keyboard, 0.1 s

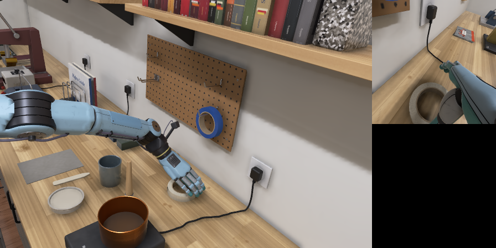R 58 657 831, 26 92 29, 73 1 -68, 96, tips 13 -36 106, 21 129 108, 3 130 108, -13 130 105, -30 122 88. Camera 712, 4 46 89, 100 -9 0

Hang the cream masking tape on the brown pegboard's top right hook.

> a1 f2 thumb 0 4 3 middle 1 -4 3 ring 0 -3 3
